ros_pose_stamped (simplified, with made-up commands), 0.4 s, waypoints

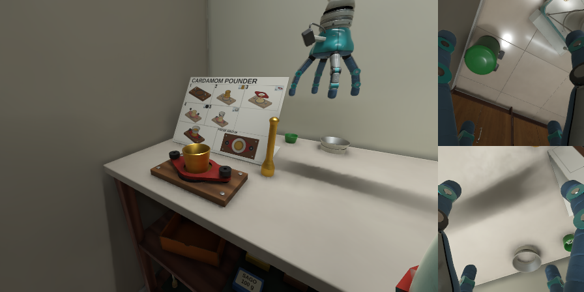R 310 -528 232, -4 0 -100, 58 -82 -2, 123, tips 0 -68 123, 68 0 123, 0 68 123, -68 0 123. L 352 319 320, 0 0 -100, 0 -100 0, 126, tips 0 73 123, 73 0 123, 0 -73 123, -73 0 123. Base. Head -40 23. Camera 147 -59 263, 71 -59 -39, -64 -77 0
right_pose: {position: {x: 0.3102, y: -0.5284, z: 0.2317}, orientation: {x: -0.953, y: -0.304, z: 0.017, w: 0.004}}
right_gripper: {position: 0.1228}
right_thumb: {thumb_x: 0.0000, thumb_y: -0.0680, thumb_z: 0.1234}
right_index: {index_x: 0.0681, index_y: 0.0000, index_z: 0.1233}
right_middle: {middle_x: 0.0000, middle_y: 0.0682, middle_z: 0.1231}
right_ring: {ring_x: -0.0685, ring_y: 0.0000, ring_z: 0.1235}
left_pose: {position: {x: 0.3518, y: 0.3193, z: 0.3196}, orientation: {x: -1.000, y: 0.000, z: -0.001, w: 0.001}}
left_gripper: {position: 0.1261}
left_thumb: {thumb_x: 0.0000, thumb_y: 0.0727, thumb_z: 0.1231}
left_index: {index_x: 0.0728, index_y: 0.0000, index_z: 0.1231}
left_middle: {middle_x: 0.0000, middle_y: -0.0728, middle_z: 0.1231}
left_ring: {ring_x: -0.0728, ring_y: 0.0000, ring_z: 0.1231}
base: {forward: 0.0000, left: 0.0000, turn_left: 0.000}
head: {pan: -0.696, tilt: 0.396}

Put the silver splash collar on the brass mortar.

right_pose: {position: {x: 0.3119, y: -0.6926, z: 0.2246}, orientation: {x: -0.919, y: -0.394, z: 0.009, w: 0.002}}
right_gripper: {position: 0.1229}
right_thumb: {thumb_x: 0.0000, thumb_y: -0.0687, thumb_z: 0.1227}
right_index: {index_x: 0.0685, index_y: 0.0000, index_z: 0.1235}
right_middle: {middle_x: 0.0000, middle_y: 0.0685, middle_z: 0.1234}
left_pose: {position: {x: 0.3523, y: 0.3192, z: 0.3195}, orientation: {x: -1.000, y: 0.000, z: -0.002, w: 0.002}}
